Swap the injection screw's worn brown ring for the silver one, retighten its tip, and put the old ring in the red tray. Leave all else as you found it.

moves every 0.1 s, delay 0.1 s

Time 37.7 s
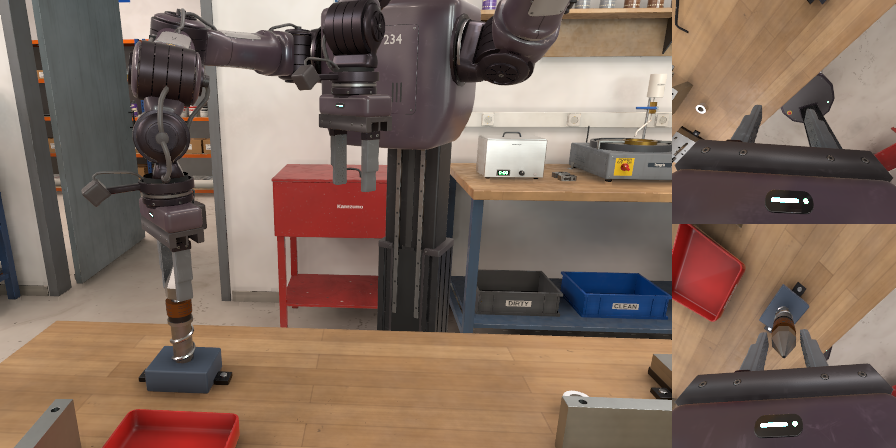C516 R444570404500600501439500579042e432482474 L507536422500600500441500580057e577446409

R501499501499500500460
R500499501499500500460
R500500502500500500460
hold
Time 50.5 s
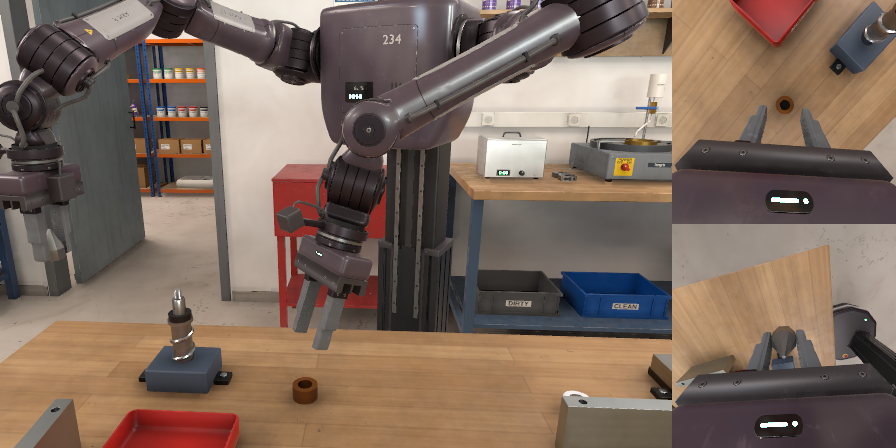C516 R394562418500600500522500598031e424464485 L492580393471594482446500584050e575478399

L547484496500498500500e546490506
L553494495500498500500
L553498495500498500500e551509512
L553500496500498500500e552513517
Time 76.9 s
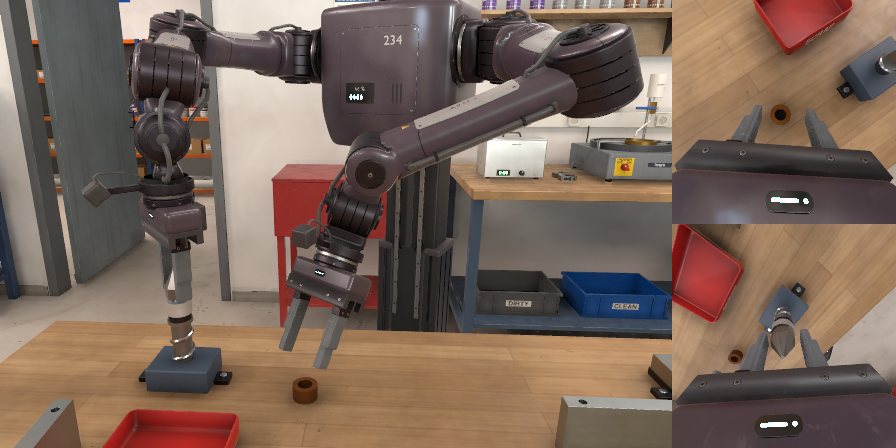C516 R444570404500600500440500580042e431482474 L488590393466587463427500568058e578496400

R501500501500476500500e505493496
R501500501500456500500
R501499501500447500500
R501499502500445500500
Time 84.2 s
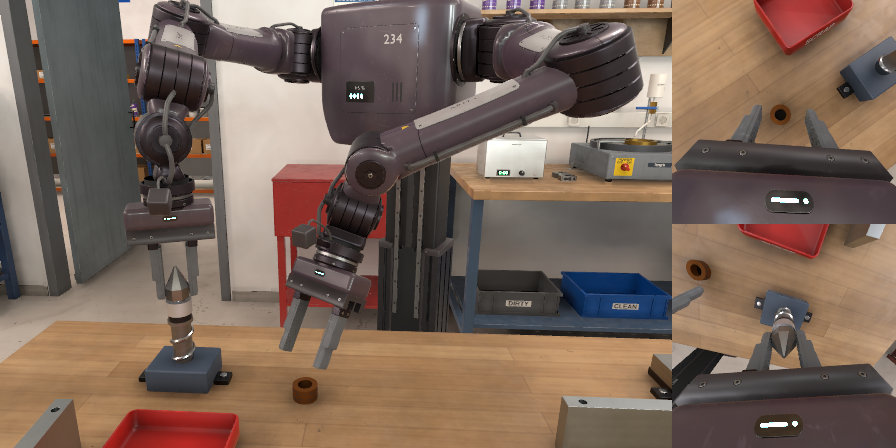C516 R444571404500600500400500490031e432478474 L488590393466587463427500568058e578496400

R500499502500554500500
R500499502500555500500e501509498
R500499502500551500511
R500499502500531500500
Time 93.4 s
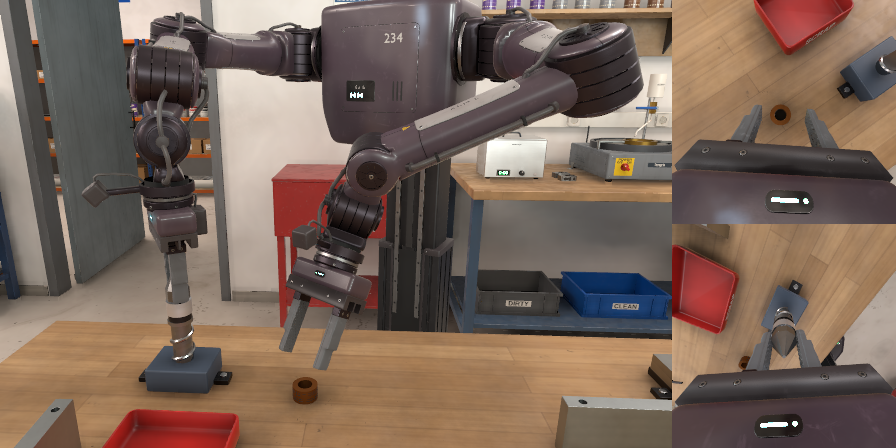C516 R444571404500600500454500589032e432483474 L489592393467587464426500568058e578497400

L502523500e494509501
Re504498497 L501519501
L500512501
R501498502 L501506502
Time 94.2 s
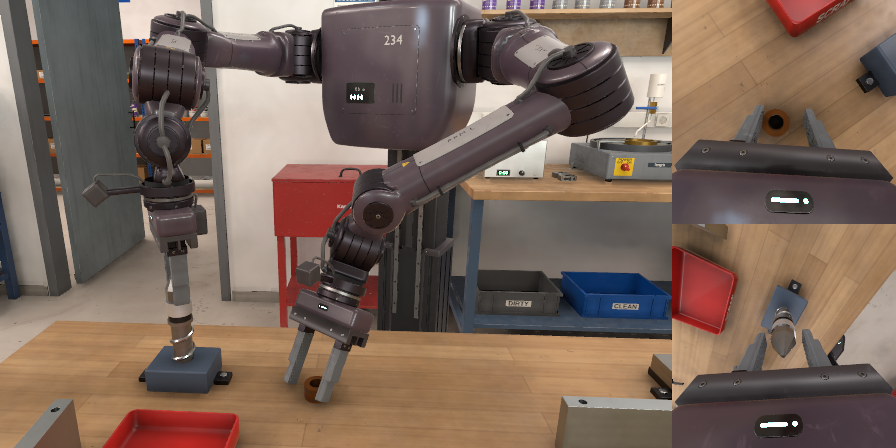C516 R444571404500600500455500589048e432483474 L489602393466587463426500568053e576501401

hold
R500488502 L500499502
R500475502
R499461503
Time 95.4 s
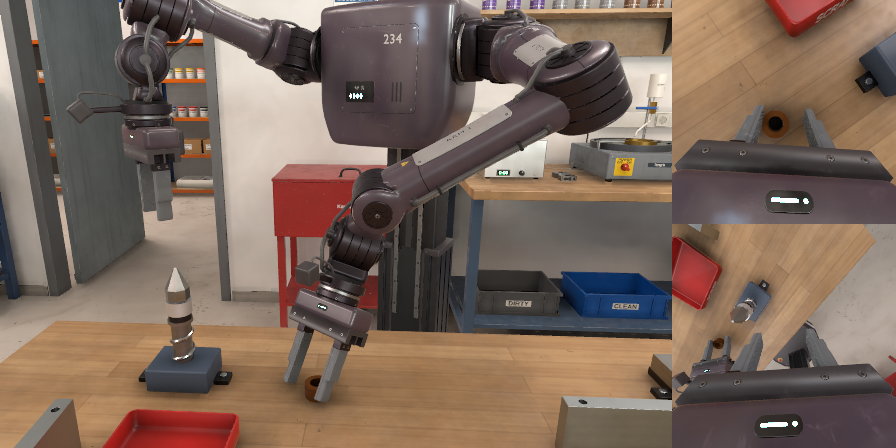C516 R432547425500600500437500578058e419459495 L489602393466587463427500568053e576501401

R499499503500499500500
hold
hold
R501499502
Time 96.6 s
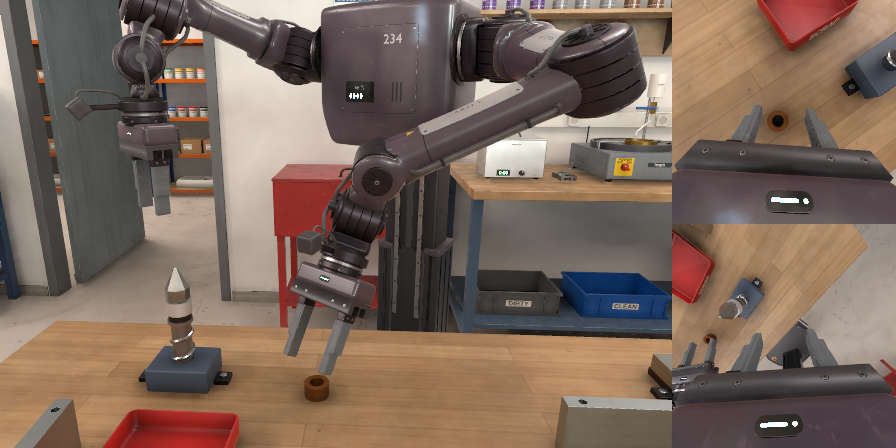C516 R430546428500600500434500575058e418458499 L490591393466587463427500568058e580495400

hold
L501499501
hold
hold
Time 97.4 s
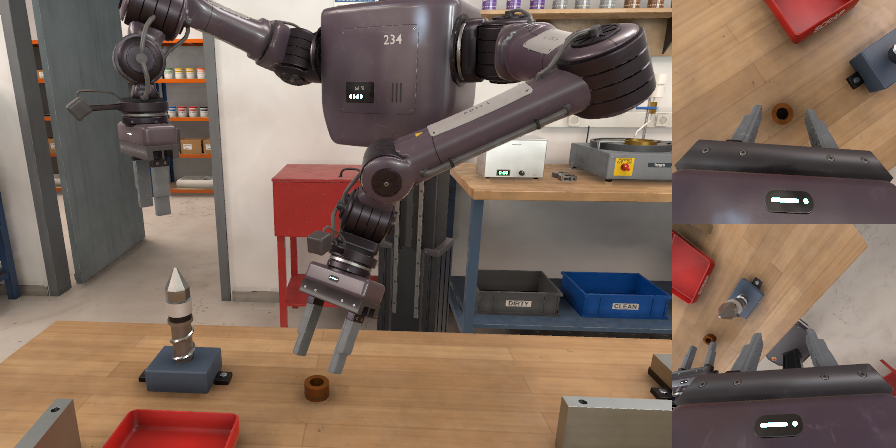C516 R430546428500600500434500575058e418458499 L493593394467587464427500568058e581496400

L501520501e494508501
L501513501e494505501
L501506501e497502500
hold
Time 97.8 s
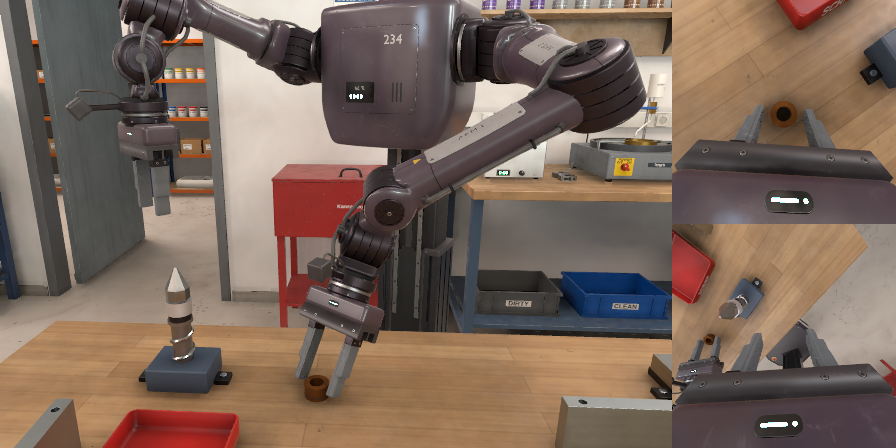C516 R430546428500600500434500575058e418458499 L493602394467587464426500568053e579500401

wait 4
L501499500
hold
hold
hold
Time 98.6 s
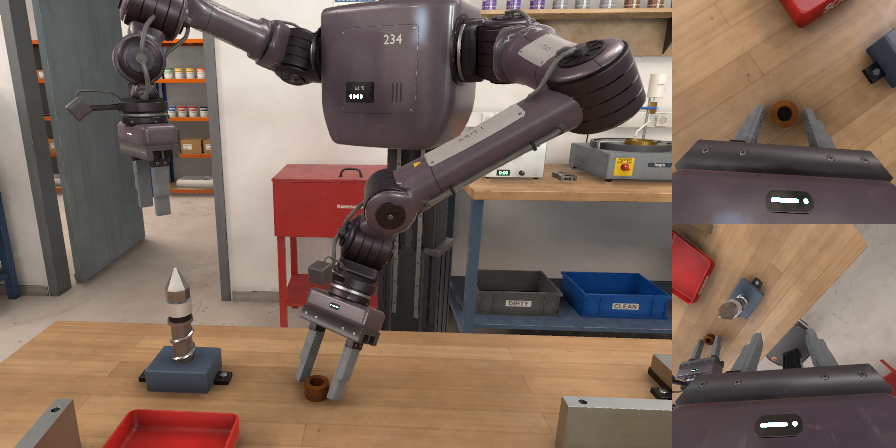C516 R430546428500600500434500575058e418458499 L493602394467587464426500568053e579500401

L501500501499500500460
L501500501499500500460
L501500501500500500460
L501499501
L501499501500500500461
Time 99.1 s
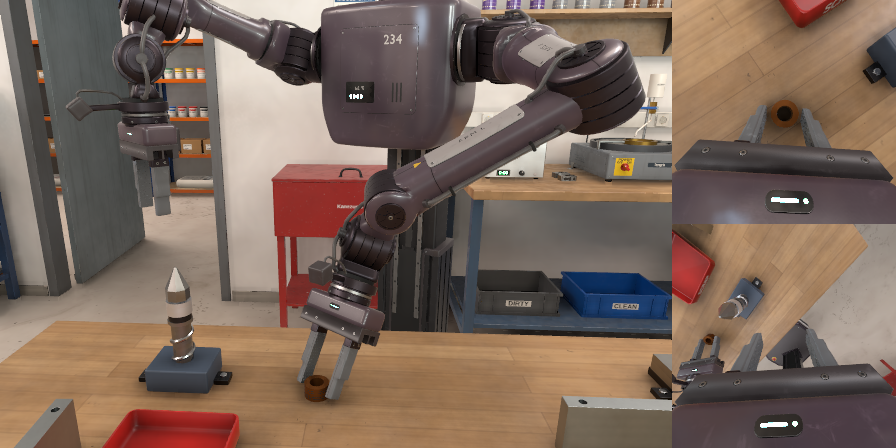C516 R430546428500600500434500575058e418458499 L493603394467587463426501568038e579500401

hold
hold
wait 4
L500488501
L500475501
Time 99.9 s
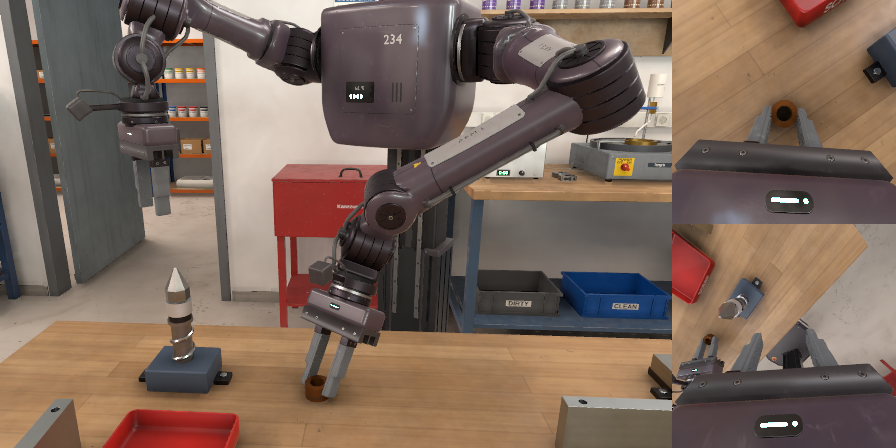C516 R430546428500600500434500575058e418458499 L493601394467587463427501568032e580500401

L500461500e506482497
L499451499e506477496
L492450494e499478497
L483457487e490482497
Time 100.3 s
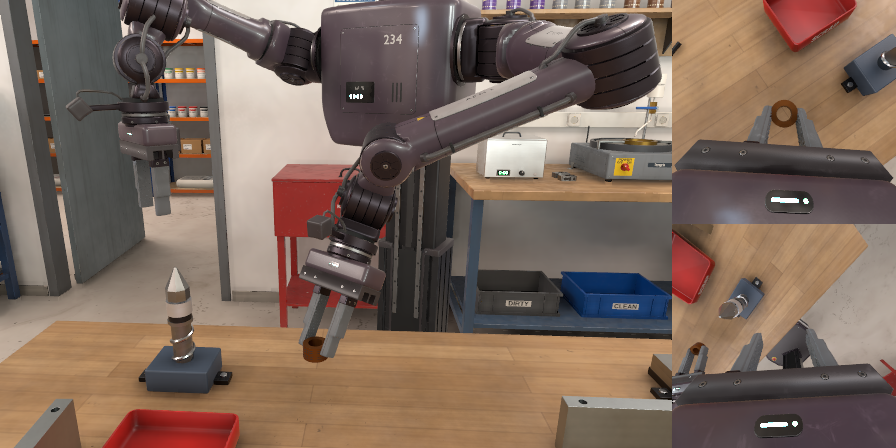C516 R430546428500600500434500575058e418458499 L492582393466587463427500568032e582491400

L471471478500500500500e478489499
L461485472e468495499
L458494469e462501503
L458498468e461503504
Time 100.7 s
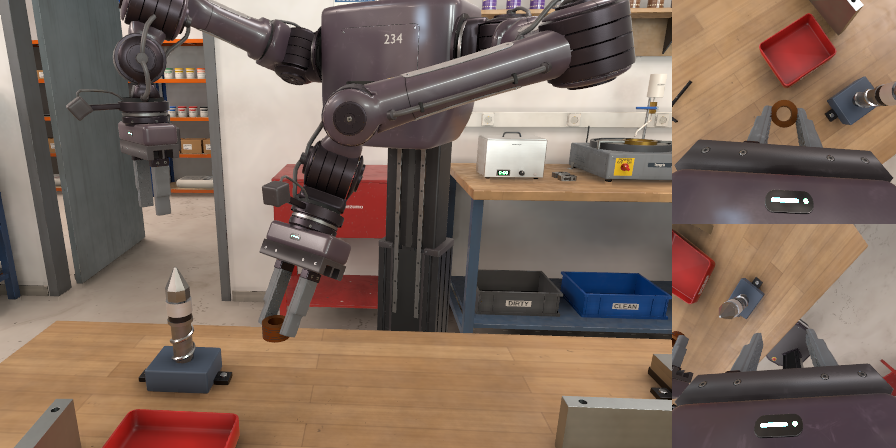C516 R430546428500600500434500575058e418458499 L479574382467587464427500568032e574488399

L458499468e459505507
L459499469e456506511
L464505472e456508514
L469512476e458512517
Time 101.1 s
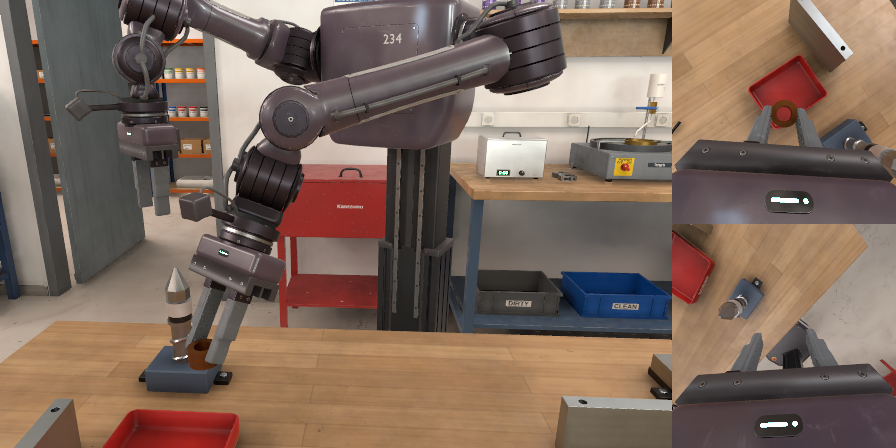C516 R430546428500600500434500575058e418458499 L460574368467587464427500568032e556489402

L481519485
L493520493
L500513498
L502503500
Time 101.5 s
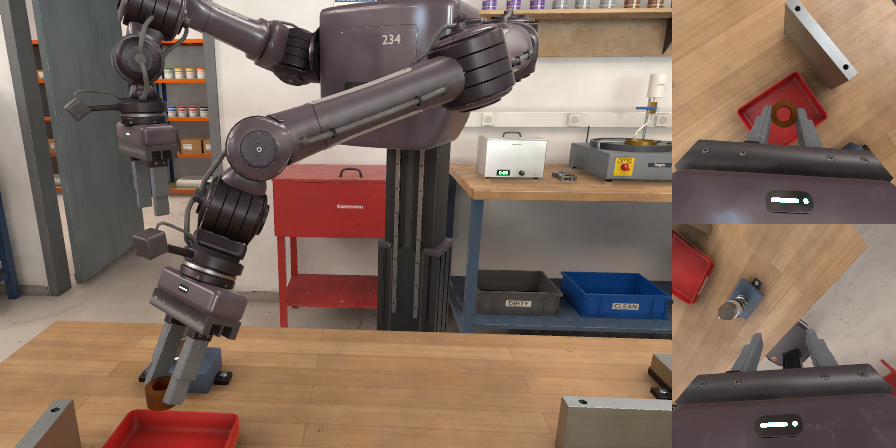C516 R430546428500600500434500575058e418458499 L452583361467587463427500568032e543495408

hold
hold
hold
hold
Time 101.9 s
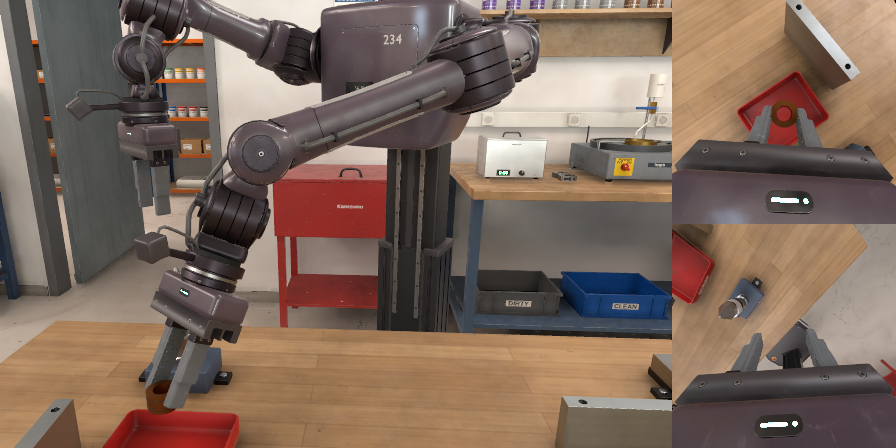C516 R430546428500600500434500575058e418458499 L452583361466587463427500568032e543495408

L502511501
L502523501
L502532501
L502536501
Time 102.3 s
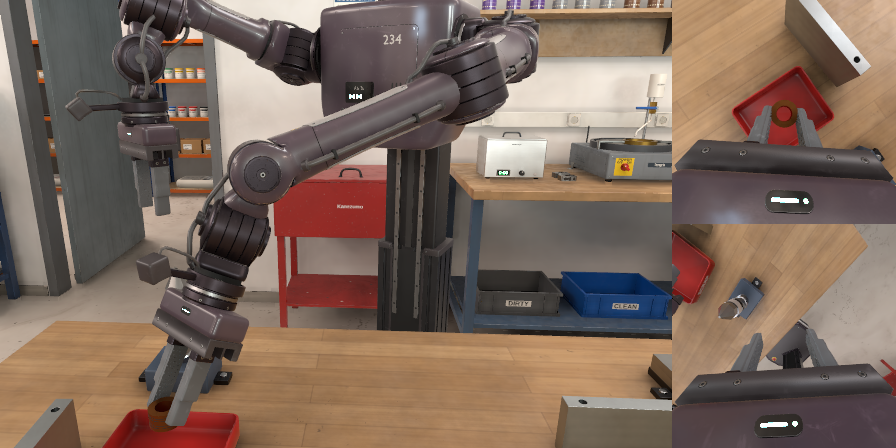C516 R430546428500600500434500575058e418458499 L452592361467587463427500568032e541501410

L502530501
L502518501
L503506502
R502499501 L503500502
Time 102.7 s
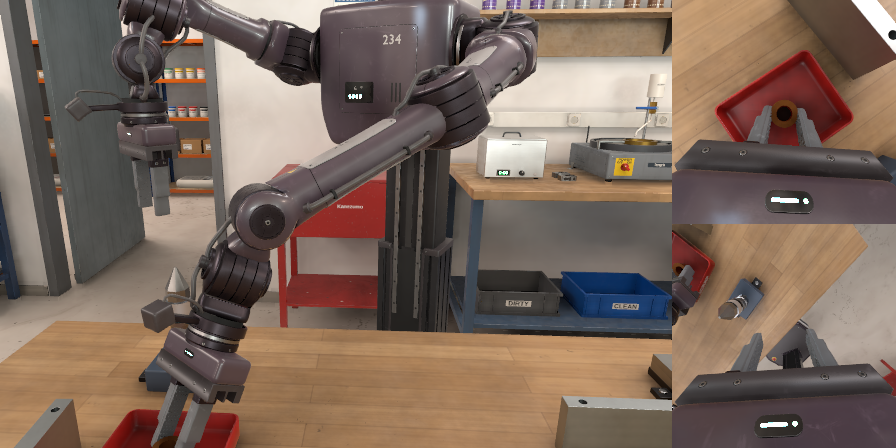C516 R430546428500600500434500575058e418458499 L452602362466587463427500568032e539507413

hold
hold
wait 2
L502500501500501500514
hold
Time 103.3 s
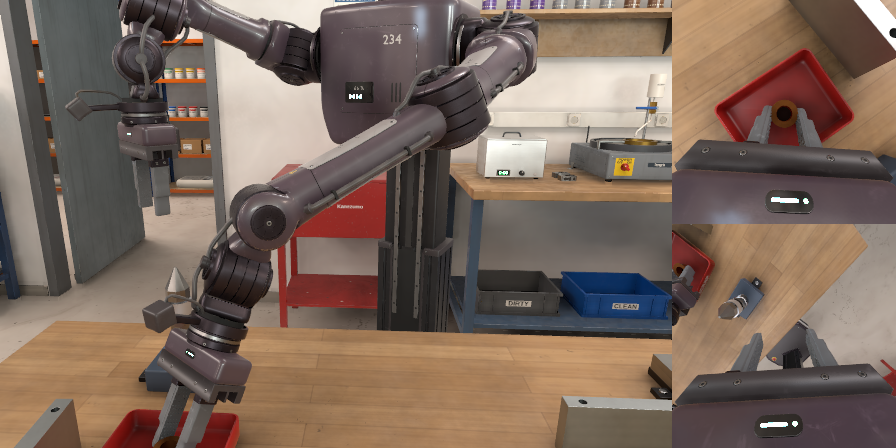C516 R430546428500600500434500575058e418458499 L452602361466587463427500568032e539507413

hold
hold
hold
hold
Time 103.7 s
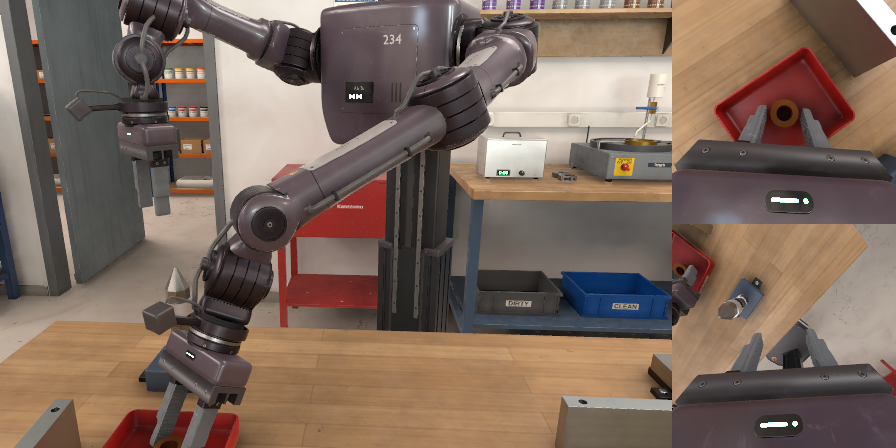C516 R430546428500600500434500575058e418458499 L452602361466587464427501569046e538507414

L502494501
L502487501
L502477501e502486494
L502468501e504480492
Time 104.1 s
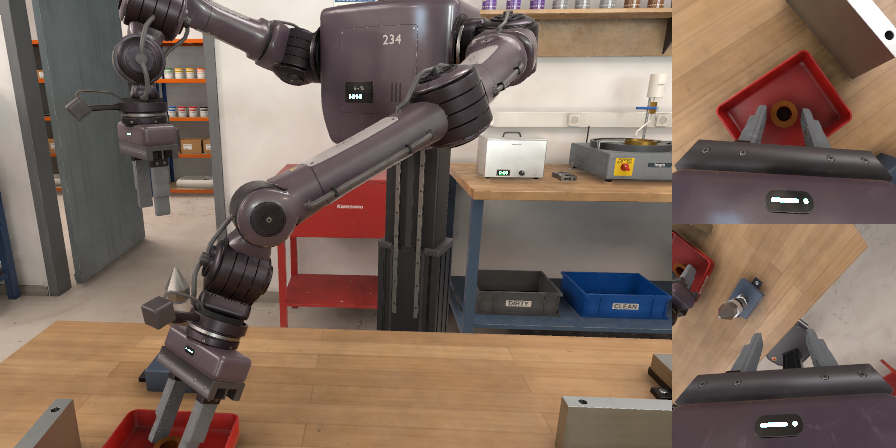C516 R430546428500600500434500575058e418458499 L452598362466587463427500568046e540504411

L502461501e505477492
L502460501
L502465501
L502475501
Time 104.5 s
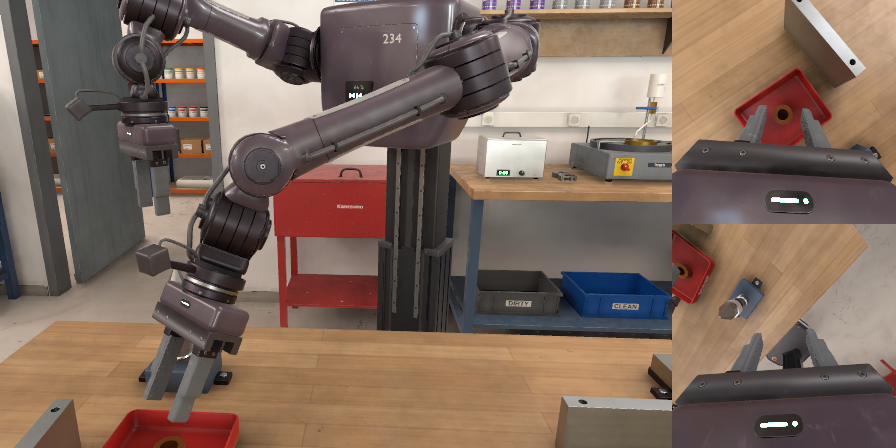C516 R430546428500600500434500575058e418458499 L452584361466587463427500569046e543496408

L501485500
L501493501
hold
hold
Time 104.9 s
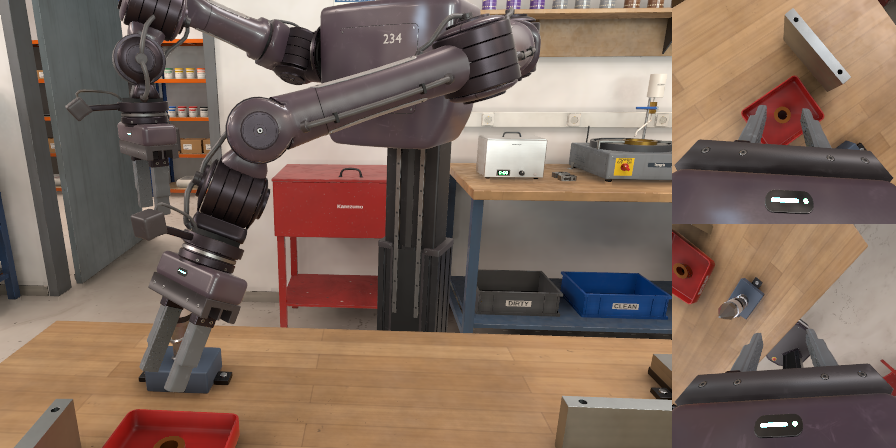C516 R430546428500600500434500575058e418458499 L452577361466587463427500569046e545492407

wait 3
L503500501
hold
L502499501
hold
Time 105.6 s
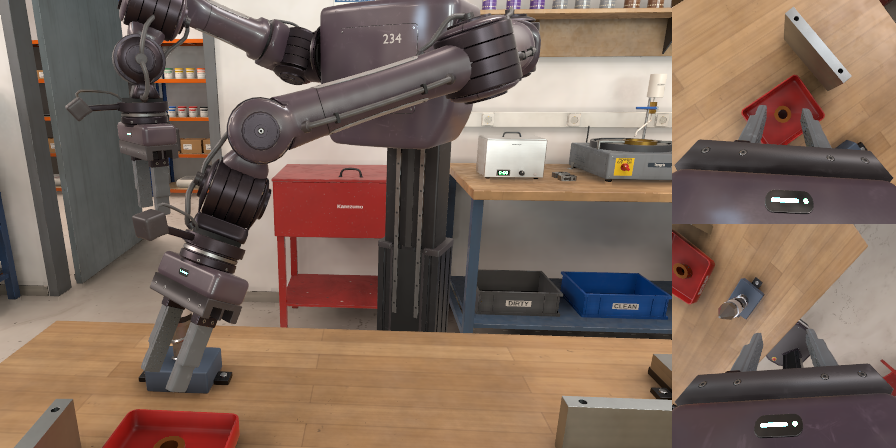C516 R430546428500600500434500575058e418458499 L453577361466587463427501569046e545492406

hold
hold
hold
hold
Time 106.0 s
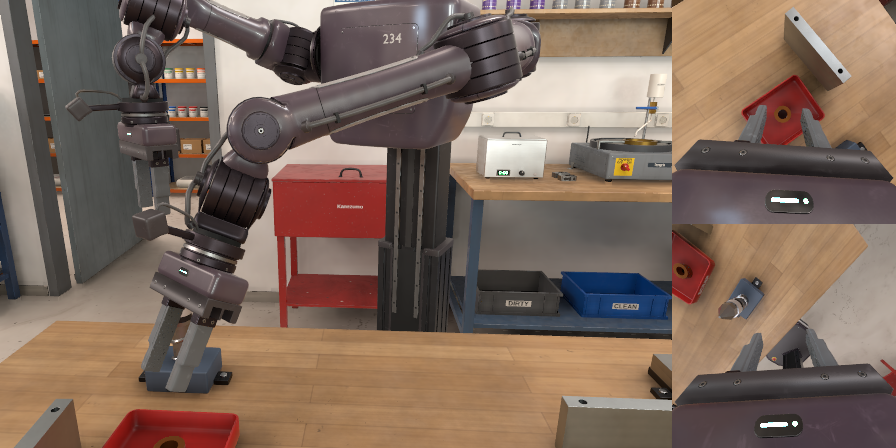C516 R430546428500600500434500575058e418458499 L453577362466587463427501569046e545492406

hold
hold
hold
hold
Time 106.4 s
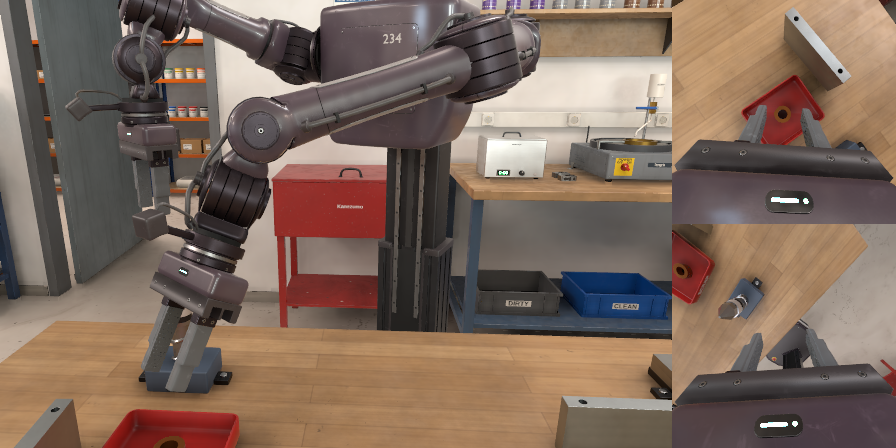C516 R430546428500600500434500575058e418458499 L453577362466587463427501569046e545492406

done
